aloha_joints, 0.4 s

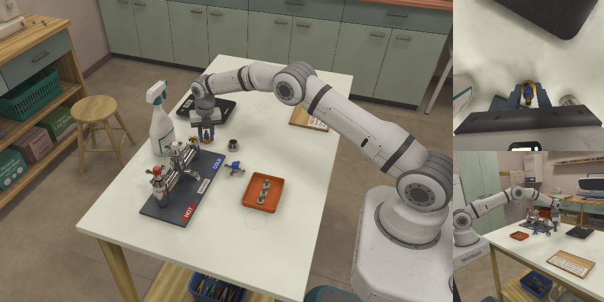R joints 19 67 51 0 61 -141, 749 -239 23, 1 0 -100, -85 -52 -1, 30. Torso joints 580. Base. Camera 279 728 900, 28 -70 -66, -93 -36 -1
[0.335, 1.174, 0.894, 0.001, 1.065, -2.456, 0.27, 0.580, 0.000, 0.000, 0.000]

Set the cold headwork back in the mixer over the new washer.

[0.324, 1.089, 0.916, 0.001, 1.128, -2.502, 0.18, 0.580, 0.000, 0.000, 0.000]
